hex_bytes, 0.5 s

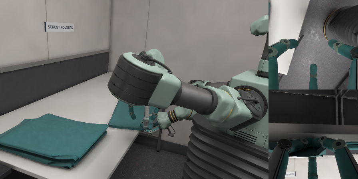R 89 496 906, -82 54 17, -44 -42 -79, 1, tips 0 -7 141, 4 1 139, -12 5 143. L 67 348 700, 0 99 12, 85 -7 53, 72, tips 0 44 146, 38 -22 146, -38 -22 146. Base. Camera 1299, 3 31 95, 100 -8 0

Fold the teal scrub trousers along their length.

7DF80D7DC800800800D068008107FF7DF7EF7E780F7F87FB8008008008008008007D4800800800800800800800800800800800800
